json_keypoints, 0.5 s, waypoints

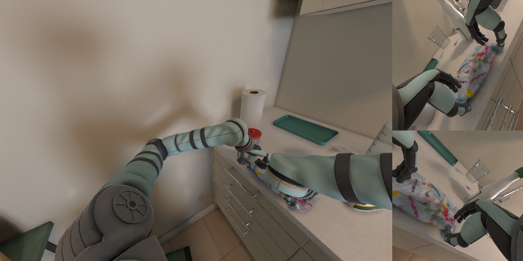R 464 56 955, 1 0 -100, 89 -46 1, 37, tips 13 14 104, 18 64 105, 4 64 105. L 499 199 955, 0 0 -100, -84 54 0, 38, tips 13 -14 104, 18 -65 105, 4 -64 105. Base. Head 48 28. Camera 131 70 1372, 51 66 -55, 74 -67 -11
{"right": {"points": [463.4, 56.8, 1074.6, 438.8, 69.6, 954.4, 489.3, 43.2, 954.8], "thumb": [13.1, 14.4, 104.2], "index": [17.8, 64.1, 104.9], "middle": [3.7, 63.9, 105.3]}, "left": {"points": [498.6, 199.4, 1074.7, 474.7, 214.8, 954.6, 523.3, 183.7, 954.8], "thumb": [13.0, -14.1, 104.2], "index": [17.8, -64.8, 105.2], "middle": [3.6, -64.0, 105.2]}, "base": [0.0, 0.0, 0.000], "head": [0.841, 0.490]}

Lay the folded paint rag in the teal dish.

{"right": {"points": [463.9, 57.4, 1088.3, 439.0, 70.0, 968.2, 489.2, 43.7, 968.4], "thumb": [13.1, 14.5, 104.2], "index": [17.9, 63.8, 104.9], "middle": [3.8, 63.6, 105.8]}, "left": {"points": [498.7, 198.6, 1088.4, 474.9, 213.7, 968.4, 522.6, 183.1, 968.5], "thumb": [13.1, -14.3, 104.4], "index": [17.8, -64.4, 105.2], "middle": [3.7, -63.4, 105.3]}, "head": [0.840, 0.489]}
